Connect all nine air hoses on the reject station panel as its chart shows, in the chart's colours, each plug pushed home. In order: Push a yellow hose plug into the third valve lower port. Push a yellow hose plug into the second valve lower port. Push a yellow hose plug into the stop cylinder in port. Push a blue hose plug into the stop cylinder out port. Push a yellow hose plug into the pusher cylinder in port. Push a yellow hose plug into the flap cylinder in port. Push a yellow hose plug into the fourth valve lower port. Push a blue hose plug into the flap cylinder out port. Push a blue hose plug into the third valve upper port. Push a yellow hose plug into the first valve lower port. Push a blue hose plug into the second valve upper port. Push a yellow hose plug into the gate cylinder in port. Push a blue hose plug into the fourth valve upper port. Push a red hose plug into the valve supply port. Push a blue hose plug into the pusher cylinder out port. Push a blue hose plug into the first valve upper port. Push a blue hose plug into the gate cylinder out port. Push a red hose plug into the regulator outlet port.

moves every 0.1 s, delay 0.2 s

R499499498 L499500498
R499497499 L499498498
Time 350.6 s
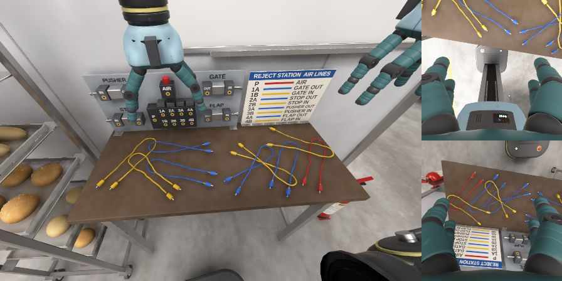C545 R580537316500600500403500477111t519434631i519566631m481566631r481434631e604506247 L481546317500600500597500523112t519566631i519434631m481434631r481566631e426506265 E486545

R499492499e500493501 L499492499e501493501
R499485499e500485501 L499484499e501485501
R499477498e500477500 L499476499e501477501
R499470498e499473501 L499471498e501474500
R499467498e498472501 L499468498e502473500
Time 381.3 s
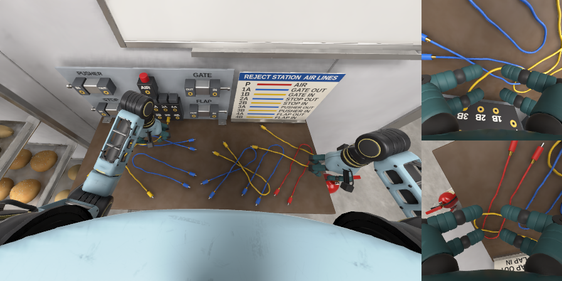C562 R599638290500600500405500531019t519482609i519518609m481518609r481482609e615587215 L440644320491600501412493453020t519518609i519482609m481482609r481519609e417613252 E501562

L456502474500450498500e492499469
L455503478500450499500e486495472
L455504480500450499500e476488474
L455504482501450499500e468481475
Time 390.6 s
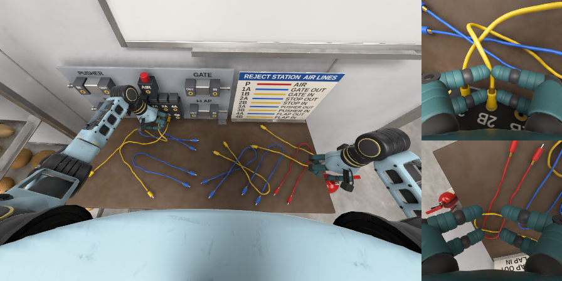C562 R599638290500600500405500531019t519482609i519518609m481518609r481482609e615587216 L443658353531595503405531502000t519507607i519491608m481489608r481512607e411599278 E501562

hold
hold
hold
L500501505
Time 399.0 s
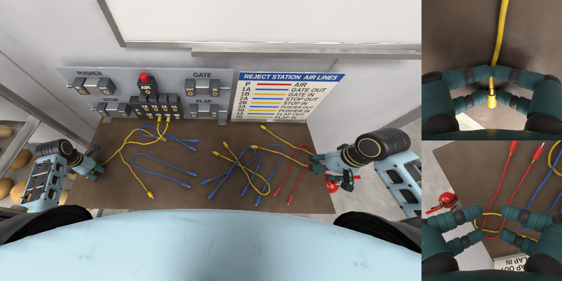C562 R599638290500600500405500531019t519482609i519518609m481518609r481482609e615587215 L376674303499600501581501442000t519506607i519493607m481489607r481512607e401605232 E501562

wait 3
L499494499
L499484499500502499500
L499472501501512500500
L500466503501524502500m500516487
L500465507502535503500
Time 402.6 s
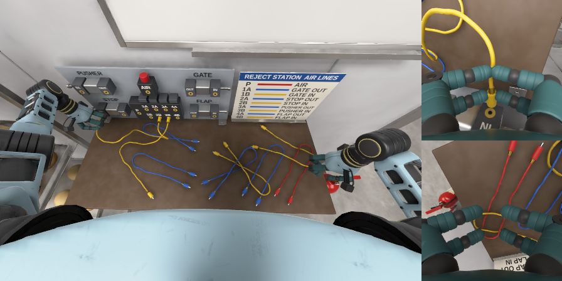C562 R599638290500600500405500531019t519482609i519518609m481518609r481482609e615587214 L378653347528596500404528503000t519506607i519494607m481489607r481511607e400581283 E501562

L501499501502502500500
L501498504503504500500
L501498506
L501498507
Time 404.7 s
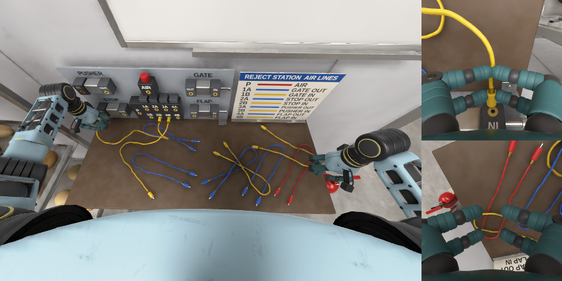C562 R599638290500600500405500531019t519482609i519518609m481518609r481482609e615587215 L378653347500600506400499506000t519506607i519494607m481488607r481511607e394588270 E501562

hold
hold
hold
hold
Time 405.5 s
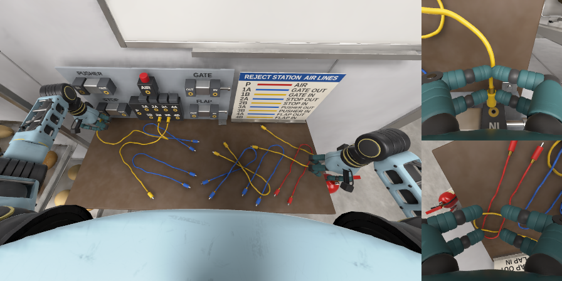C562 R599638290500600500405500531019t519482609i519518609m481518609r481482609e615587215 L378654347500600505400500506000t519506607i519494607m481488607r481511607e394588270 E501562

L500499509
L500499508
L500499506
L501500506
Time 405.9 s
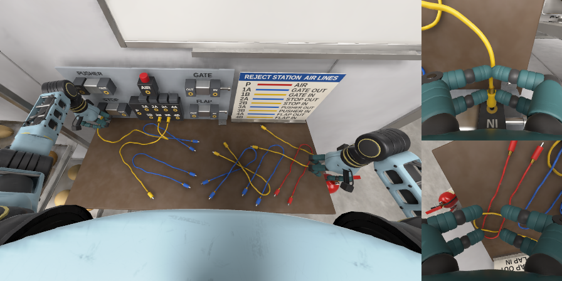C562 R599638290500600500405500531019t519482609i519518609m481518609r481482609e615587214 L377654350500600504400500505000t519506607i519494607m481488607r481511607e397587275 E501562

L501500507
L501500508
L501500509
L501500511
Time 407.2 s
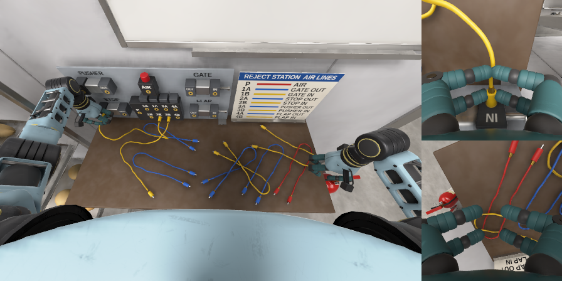C561 R599638290500600501405500531019t519482609i519518609m481518609r481482609e615587217 L377654355500600505400500505000t519506607i519494607m481488607r481511607e400586282 E501562

L501500501
L501500499
L501500498
L501500498
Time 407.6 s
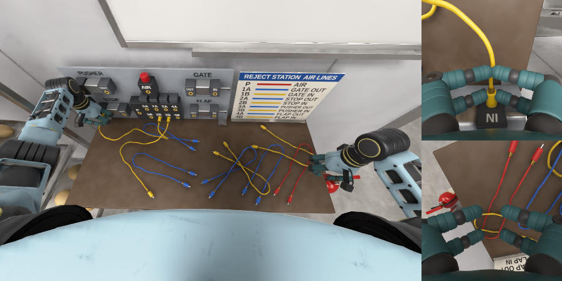C562 R599638290500600500405500531019t519482609i519518609m481518609r481482609e615587215 L377654354500600505400500505000t519506607i519494607m481488607r481511607e399586279 E501562

Lt500490492i500515487r500484488
Lt500495495i500510492m500512491r500489492
Lt500504500i500498499m500502498r500498499
Lt500511502i500489502m500495502r500506502
Lt500512502i500487502m500493502r500507502
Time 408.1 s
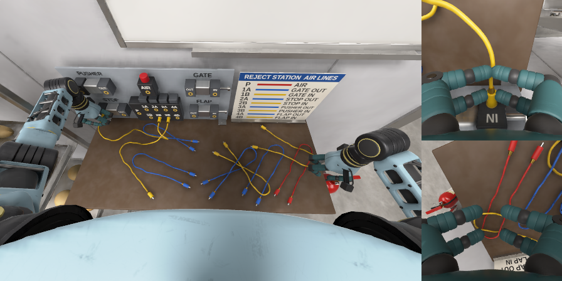C562 R599638290500600500405500531019t519482609i519518609m481518609r481482609e615587215 L377654353500600504400500505000t519507607i519494607m481488607r481512607e399586278 E501562

Lt500510502i500488502m500493502r500506502
Lt500504501i500494501m500496501
Li500499500m500499500r500501500
Lt500499500
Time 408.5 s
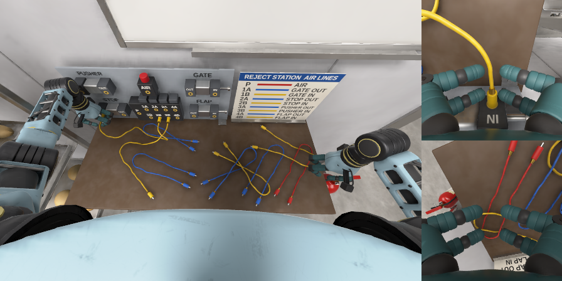C562 R599638290500600500405500531019t519482609i519518609m481518609r481482609e615587214 L377654353500600504400500505022t519519609i519481609m481481609r481518609e399586278 E501562

hold
Li500501500
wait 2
L500491496
L501481491
L505471481
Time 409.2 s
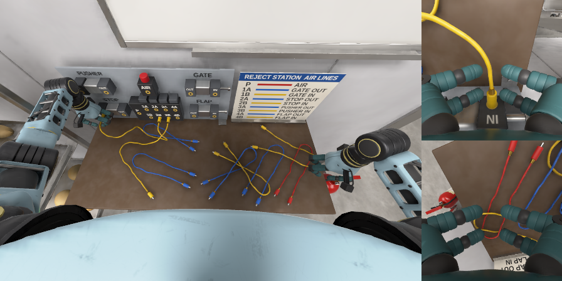C562 R599638290500600500405500531019t519482609i519518609m481518609r481482609e615587214 L377653353500600504400500505020t519518609i519482609m481482609r481518609e399586277 E501562

L512467470500501500500
L525472458500507500500
L537481450499514499500
L552491451498524499500
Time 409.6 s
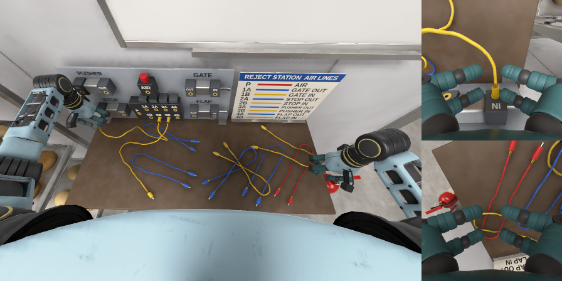C562 R599638289500600500405500531019t519482609i519518609m481518609r481482609e615587214 L383643342499600505400499509020t519518609i519482609m481482609r481518609e390586265 E501562

L562497459498532499500
L569502473498539499500
L572505484498543499500
L572506493498545499500
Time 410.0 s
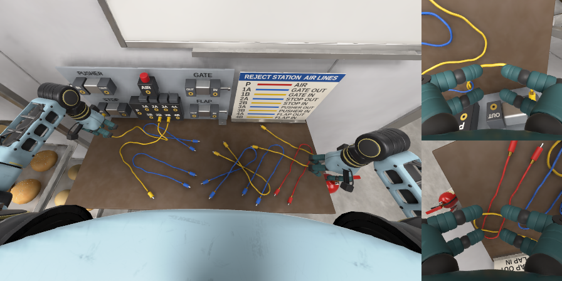C562 R599638290500600500405500531019t519482609i519518609m481518609r481482609e615587215 L400641331500600504408498539020t519518609i519482609m481482609r481518609e385584254 E501562

L571506497498547499500
L569505500499547500500
L568505500499547500500
L568505500499546500500
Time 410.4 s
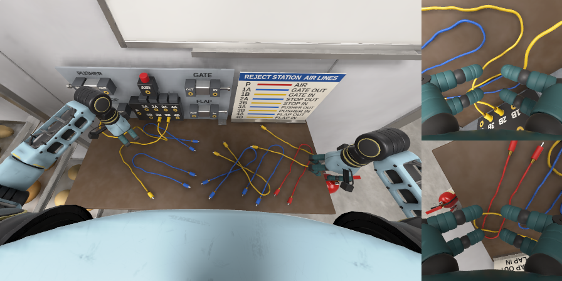C562 R599638290500600500405500531019t519482609i519518609m481518609r481482609e615587215 L425644329501600501442499582020t519518609i519482609m481482609r481518609e390589259 E501562

L568506499500546500500
L569507499500546500500
L571509499500545500500
L571514498500543500500
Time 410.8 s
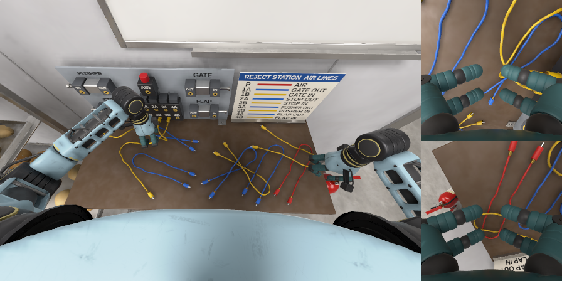C562 R599638290500600500405500531019t519482609i519518609m481518609r481482609e615587215 L451646329500600500501500600020t519518609i519482609m481482609r481518609e400595269 E501562

L569520497501539500500
L559527495501532499500e540513516
L548531493501525499500
L533529493501516499500
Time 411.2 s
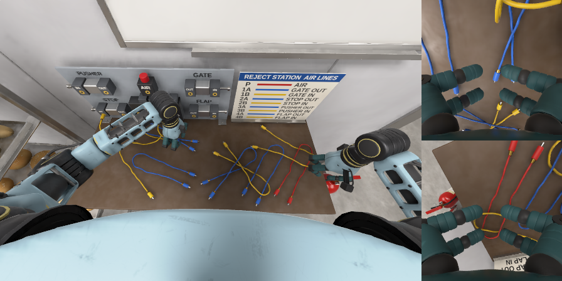C562 R599639290500600500405500531019t519482609i519518609m481518609r481482609e615587214 L472652328499600499542501591020t519518609i519482609m481482609r481518609e414599279 E501562

L521524494
L510514496
L504507497500500499500
hold
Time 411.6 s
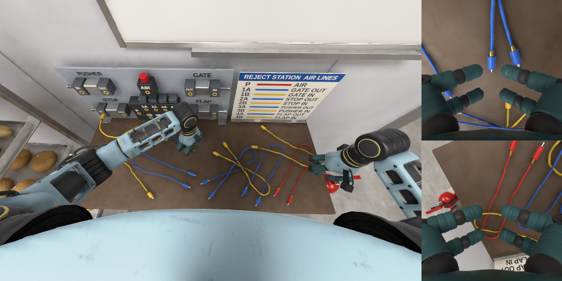C562 R599639290500600500405500531019t519482609i519518609m481518609r481482609e615587215 L482661326500600500554500584020t519518609i519482609m481482609r481518609e421602280 E501562

hold
hold
L490504504
L483510509
L477519512501499500500
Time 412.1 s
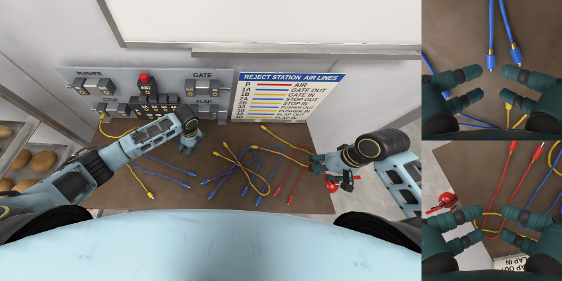C562 R599639290500600500405500531019t519482609i519518609m481518609r481482609e615587215 L482662326500600500554500584020t519518609i519482609m481482609r481518609e421602279 E501562

L478526511
L485529507
L492526503
L497517500
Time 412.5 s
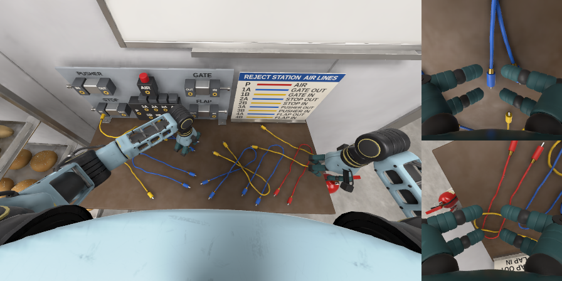C562 R599639290500600500405500531019t519482609i519518609m481518609r481482609e615587214 L475670330500600500554500584020t519518609i519482609m481482609r481518609e420602278 E501562

hold
Lt500496501i500505500m500505500r500496500
Lt500496501m500504501
Lt500501501m500504501r500496501
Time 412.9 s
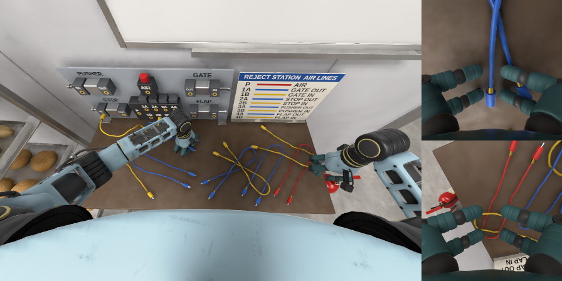C562 R599639290500600500405500531019t519482609i519518609m481518609r481482609e615587215 L474673332500600501554499584018t518517608i519483608m481483608r481518608e420603279 E501562

Li500504501m500504501r500496501
Li500504501m500504501r500496501
Li500504501m500499501r500501501
Li500504501
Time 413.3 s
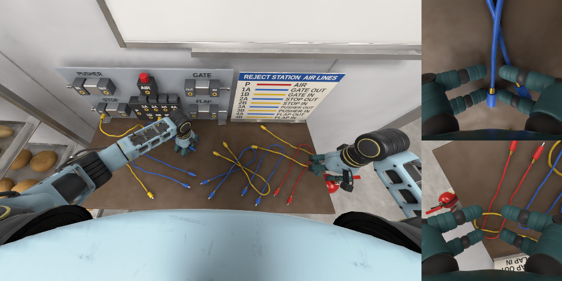C562 R599639290500600500405500531019t519482609i519518609m481518609r481482609e615587215 L474673331500600501554499584012t518517608i519489609m481487608r481514609e420603279 E501562

Li500505500
Li500504501
Li500504501
Li500504501
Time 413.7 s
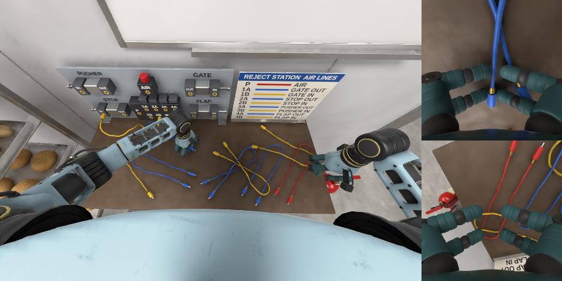C562 R599639290500600500405500531019t519482609i519518609m481518609r481482609e615587215 L474673331500600501554499584007t518517607i519493608m481487608r481514608e420603279 E501562

Li500504501
Lt500499500i500502498m500503499r500497499
Lt500494497i500508493m500510494r500490494
Lt500489493i500514486m500516487r500483487
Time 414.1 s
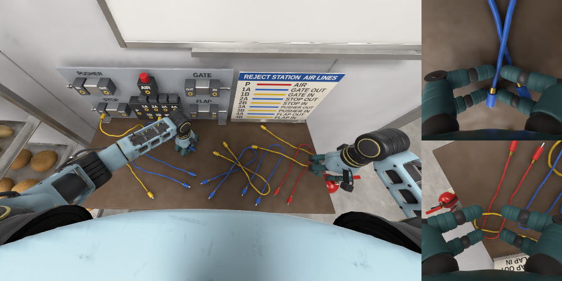C562 R599639290500600500405500531019t519482609i519518609m481518609r481482609e615587215 L474673331500600501554499584003t518517608i519497609m481487608r481514608e420603279 E501562

Lt500488493i500515485m500517486r500482486
Lt500489493i500515485
hold
hold
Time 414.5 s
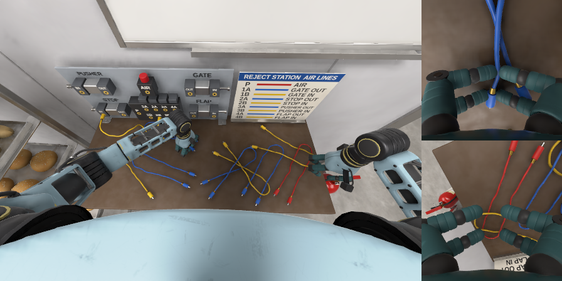C562 R599639290500600500405500531019t519482609i519518609m481518609r481482609e614587215 L474674331500600501554499584000t518515606i519499607m481489607r481512607e420603278 E501562

Lt500489493
hold
Lm500517487
hold
hold
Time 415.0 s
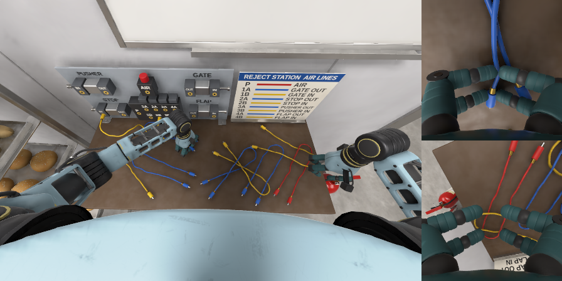C562 R599639290500600500405500531019t519482609i519518609m481518609r481482609e614587215 L474674331500600501554499584000t518515606i519499607m481489607r481512607e420603278 E501562

hold
hold
hold
hold
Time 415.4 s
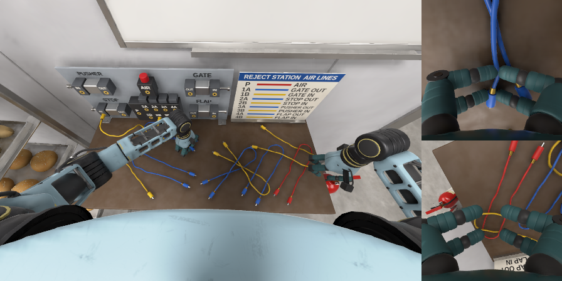C562 R599639290500600500405500531019t519482609i519518609m481518609r481482609e614587215 L474674331500600501554499584000t518515606i519499607m481489607r481512607e420603278 E501562

L498494498
L497483497
L493467497m500517486r500482486
L486456494499497500500
L472455490499487500500
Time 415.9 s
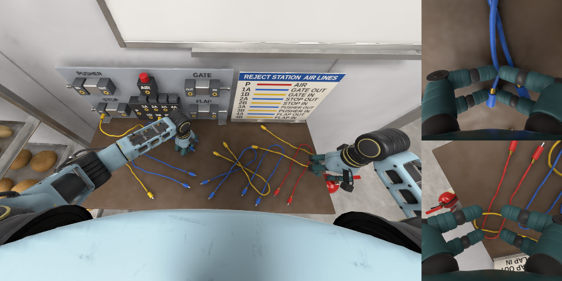C562 R599639290500600500405500531019t519482609i519518609m481518609r481482609e615587214 L474670330500600501554499584000t518514606i519499607m481489608r481512608e418602278 E501562

L458461485499474500500r500482485
L449471482499463500500
L447479482499457500500i500515486e463493469
L448484483499454500500e468493468
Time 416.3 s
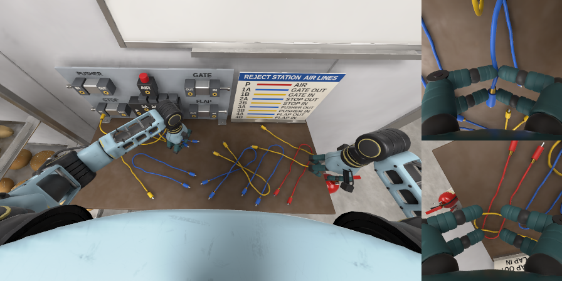C562 R599639290500600500405500531019t519482609i519518609m481518609r481482609e615587214 L462655326501600501532499595000t518514606i519499607m481489608r481512608e406598273 E501562

L451487485499453500500
L452488488499452500500
L454489492499452500500
L454490496500453500500
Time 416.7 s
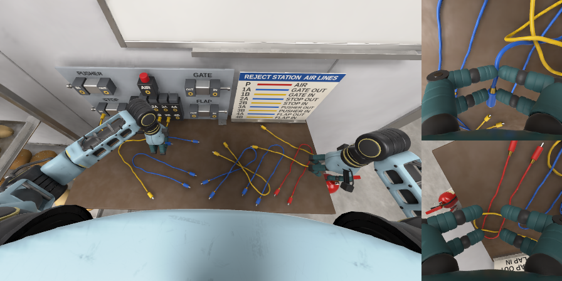C562 R599638290500600500405500531019t519482609i519518609m481518609r481482609e615587215 L447650322501600501484499599000t518514607i519499607m481489608r481512608e395595262 E501562

L455491499500453500500
L454492503500453500500
L454493507500453500500
L453495513500454500500
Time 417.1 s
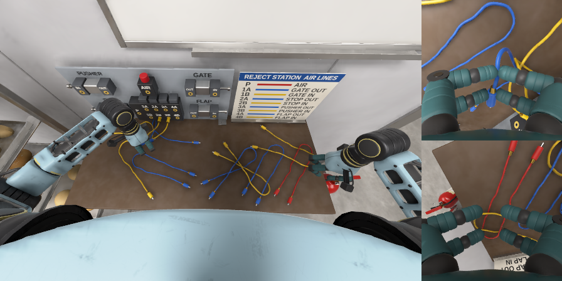C562 R599638290500600500405500531019t519482609i519518609m481518609r481482609e615587215 L431647321501600501433500574000t518514606i519499607m481489608r481512608e389590255 E501562

L454498520500454500500e501502500
L455504530500454500500e509509510
L457510538500457501500e516513520
L464515543501467501500
